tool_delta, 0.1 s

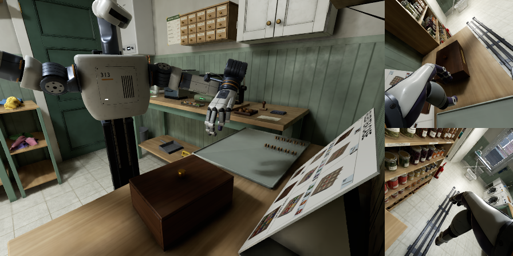R -495 20 319, 0 100 0, -57 0 -82, 96, tips 15 -12 123, 21 106 124, 4 106 125, -13 107 122, -28 104 102. L 80 206 587, -1 100 -1, 55 2 83, 43, tips 15 -18 125, 24 -76 125, 7 -76 125, -10 -40 66, -21 -39 59. Base. Camera 376, 0 32 95, 100 1 0

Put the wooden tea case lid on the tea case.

R500501501500500500500 L500503500500500500501t500500500i499500500m499500500r500500500l500500500 B500500500
